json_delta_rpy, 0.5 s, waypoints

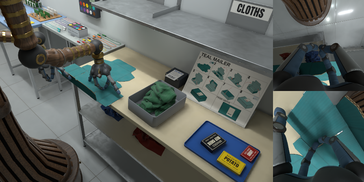R 509 -197 880, 2 -16 -99, -7 98 -16, 195, tips 0 -132 168, 10 3 177, 1 142 159, -16 4 177. L 307 115 893, 4 -6 -100, -57 82 -7, 132, tips 0 15 179, 15 0 179, -1 -137 164, -15 0 179. Base. Camera -185 -1101 1733, 59 53 -61, 69 -72 4

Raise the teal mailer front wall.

{"right": {"position": {"x": -5.7, "y": -1.6, "z": -10.6}, "rotation": {"roll": -2.9, "pitch": 0.7, "yaw": 1.6}, "thumb": {"thumb_x": 0.0, "thumb_y": 0.8, "thumb_z": -0.2}, "index": {"index_x": 9.2, "index_y": 8.2, "index_z": 4.2}, "middle": {"middle_x": 6.5, "middle_y": -5.0, "middle_z": 2.9}, "ring": {"ring_x": -7.6, "ring_y": 3.2, "ring_z": 3.5}}, "left": {"position": {"x": 48.2, "y": 0.7, "z": 2.7}, "rotation": {"roll": 4.9, "pitch": 3.2, "yaw": 0.7}, "grip": 0.69, "thumb": {"thumb_x": 0.0, "thumb_y": 0.1, "thumb_z": 0.0}, "index": {"index_x": -0.2, "index_y": 0.0, "index_z": -0.7}, "middle": {"middle_x": 0.7, "middle_y": -3.6, "middle_z": -3.7}, "ring": {"ring_x": 0.2, "ring_y": 0.0, "ring_z": -0.7}}, "base": {"forward": -0.3, "left": -0.4, "turn_left": 0.0}}
